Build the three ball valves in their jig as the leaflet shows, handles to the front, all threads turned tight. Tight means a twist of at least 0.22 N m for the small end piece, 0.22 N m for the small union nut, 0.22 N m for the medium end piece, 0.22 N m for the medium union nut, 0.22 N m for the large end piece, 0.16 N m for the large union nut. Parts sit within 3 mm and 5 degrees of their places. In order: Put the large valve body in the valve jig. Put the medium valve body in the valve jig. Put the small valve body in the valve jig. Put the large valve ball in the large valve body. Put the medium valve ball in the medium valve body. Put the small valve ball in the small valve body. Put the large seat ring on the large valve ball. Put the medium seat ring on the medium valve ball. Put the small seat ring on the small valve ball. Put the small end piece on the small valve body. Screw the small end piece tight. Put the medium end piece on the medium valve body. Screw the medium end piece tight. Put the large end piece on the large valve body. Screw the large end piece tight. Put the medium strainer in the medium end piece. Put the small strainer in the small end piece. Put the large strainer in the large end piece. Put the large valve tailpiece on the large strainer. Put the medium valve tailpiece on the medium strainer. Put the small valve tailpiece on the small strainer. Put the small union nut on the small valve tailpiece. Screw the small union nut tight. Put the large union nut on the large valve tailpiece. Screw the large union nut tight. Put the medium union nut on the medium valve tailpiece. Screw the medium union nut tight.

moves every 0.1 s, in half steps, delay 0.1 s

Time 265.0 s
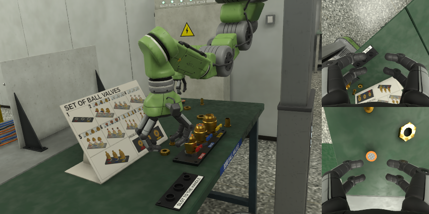C517 R522622694500600499459500409047t519468631i518532631m482531631r482469630e575547638 L499585422500600500406500467037t519527630i518474631m482474630r482526631e543542482

R503500505
hold
hold
R502516500i500498500m500498500r500502500
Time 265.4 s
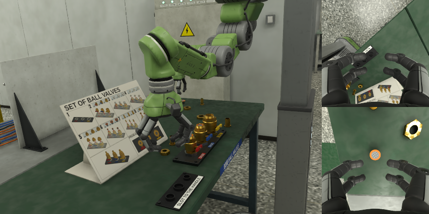C517 R522622696500600500459500409047t519468631i518532631m482531631r482469630e574546640 L500585421500600500406500467037t519527630i518474631m482474630r482526631e543542482

R502534500t500502500i500495499m500495499r500505499
R502544499t499500500i500499500m500499500r500501500
R502548499t500503499i500496499m500496499r500504499
R502540499t500500499i500502501m500502501r500498501
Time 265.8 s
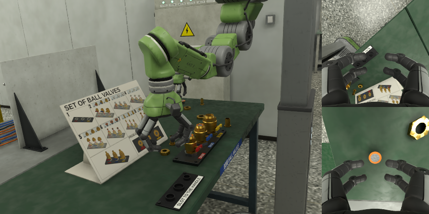C517 R522629696500600500459500409044t518469631i518529630m482528630r482472630e573546641 L499585422500600500406500467037t519527630i518474631m482474630r482526631e543542482

R502526500
R504512501
Ri500501500m500502500
R502500499
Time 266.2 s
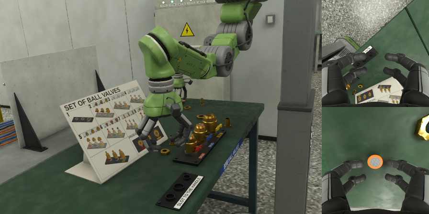C517 R522634696500600500459500409045t519469630i518530631m482530631r482470631e571544643 L499585421500600500406500467037t519527630i518474631m482474630r482526631e543542482

Rt500500501
Rt500504501i500497500m500497500r500503500
R502498500t500510501i500491500m500491500r500509500
R502498500500498500500t500512500i500488500m500488500r500512500
Rt500501499i500497499m500497499r500503499
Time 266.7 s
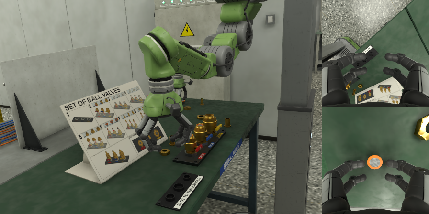C517 R522635696500600500459500409039t519473631i518528631m482528631r482473631e571545643 L499585421500600500406500467037t519527630i518474631m482474630r482526631e543542482

R502498500500500500500i500499500m500499500r500501500
Rt500495500i500499500m500499500r500501500
Rt500499500i500495499m500495499r500505499
Rt500502500i500498500m500498500r500502500
